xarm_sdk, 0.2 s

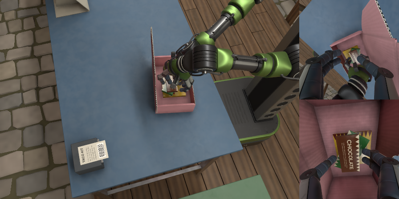R 565 39 62, 0 0 -100, -99 10 0, 62, tips 0 -40 145, 12 39 146, -12 39 146. L 580 143 228, 0 -1 -100, 81 -59 0, 38, tips 0 28 145, 12 -27 146, -12 -27 146. Base. Camera 767 598 1105, -7 -42 -90, -99 17 0
right.set_servo_cartesian([564.7, 39.3, 62.3, -180.0, 0.2, -95.7])
right.set_gripper_position(419)
right.move_thumb(0.0, -40.2, 145.3)
right.move_index(11.5, 39.2, 146.3)
right.move_middle(-11.5, 39.1, 146.4)
left.set_servo_cartesian([579.6, 142.9, 227.6, 179.8, 0.2, 54.1])
left.set_gripper_position(256)
left.move_thumb(0.0, 28.2, 144.9)
left.move_index(11.5, -26.6, 146.1)
left.move_middle(-11.5, -27.1, 146.5)
base.move(0.0, 0.0, 0.0)

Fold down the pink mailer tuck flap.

right.set_servo_cartesian([564.4, 39.3, 73.4, -180.0, 0.2, -95.7])
right.set_gripper_position(420)
right.move_thumb(0.0, -40.5, 145.3)
right.move_index(11.5, 39.6, 146.3)
right.move_middle(-11.5, 39.5, 146.4)
left.set_servo_cartesian([579.7, 143.0, 227.6, 179.8, 0.2, 54.1])
left.set_gripper_position(262)
left.move_thumb(0.0, 28.6, 145.0)
left.move_index(11.5, -27.1, 146.2)
left.move_middle(-11.5, -27.7, 146.4)
base.move(-0.2, 0.0, 0.0)
